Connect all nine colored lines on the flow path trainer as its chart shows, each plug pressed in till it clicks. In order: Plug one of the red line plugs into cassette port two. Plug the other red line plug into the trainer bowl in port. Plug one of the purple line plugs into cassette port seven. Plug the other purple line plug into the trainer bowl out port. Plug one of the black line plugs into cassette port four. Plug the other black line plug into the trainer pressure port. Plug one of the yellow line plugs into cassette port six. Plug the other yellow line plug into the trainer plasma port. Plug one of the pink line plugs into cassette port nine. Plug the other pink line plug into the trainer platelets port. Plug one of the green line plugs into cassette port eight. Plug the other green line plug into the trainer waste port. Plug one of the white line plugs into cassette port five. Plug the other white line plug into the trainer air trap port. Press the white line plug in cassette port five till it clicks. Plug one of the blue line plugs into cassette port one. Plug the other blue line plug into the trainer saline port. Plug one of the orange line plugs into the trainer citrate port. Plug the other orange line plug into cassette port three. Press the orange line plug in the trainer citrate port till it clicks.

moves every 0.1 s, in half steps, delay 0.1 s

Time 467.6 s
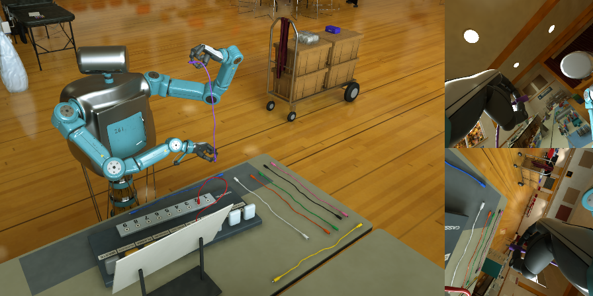C532 R496754631584543469535500594002t518534606i519556608m506545562e387739586 L470643644430544443534590528002t517466606i519444607m506455563e489704704

hold
hold
hold
hold
hold
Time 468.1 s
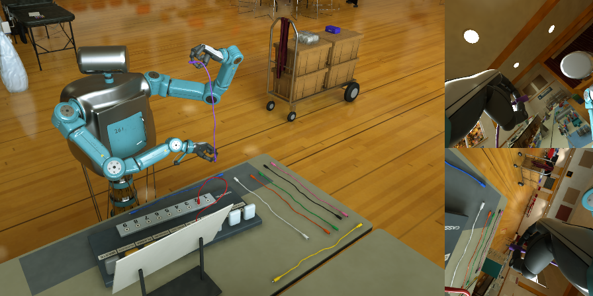C532 R496754631584543468535500594002t518534606i519556608m506545562e387739586 L470643644430544443534590528002t517466606i519444607m506455563e489704704

Rt502504497
hold
hold
hold
hold
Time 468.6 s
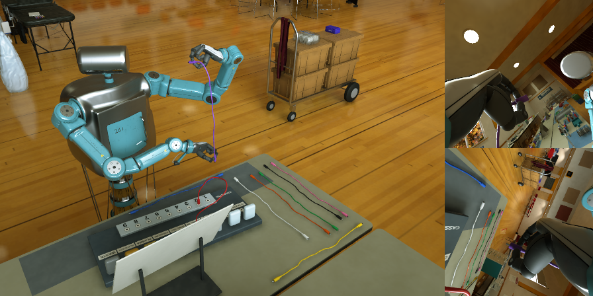C532 R496754631584543468535500594002t520534606i519556608m506545562e387739586 L469643644430544443534590528002t517466606i519444607m506455563e489704704

Rt499504498
hold
hold
hold
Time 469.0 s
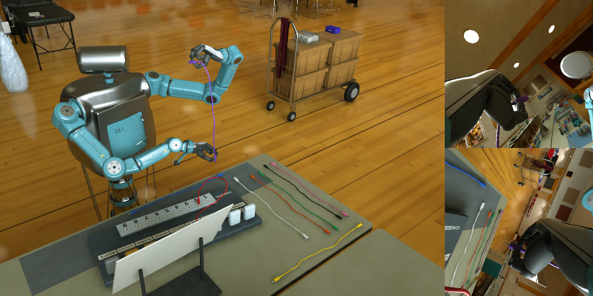C532 R496754631584543468535500594002t519534606i519556608m506545562e387739586 L469643644430544443534590528002t517466606i519444607m506455563e489704704

hold
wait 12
R491502493t499505498i501491496m500500501 L491502493
R481506483500502502500t500509496i502487493e486500477 L481506483
R464510468t500512494i503485491e473500460 L464516468
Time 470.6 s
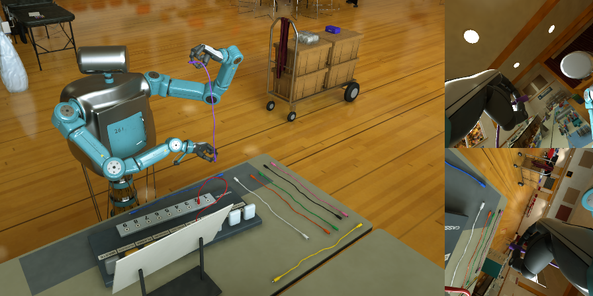C532 R495754630585543468535500594002t519534606i519556608m506545563e386740585 L469643643430544443534590528002t517466606i519444607m506455563e489704703

R451514455502504502500t501514493i503485490e457508453 L449524455
R436520444502506504500 L434530444
R428522439502506504500m500500499 L428530437
R423524435502506504500 L423530433t502494497i501506497
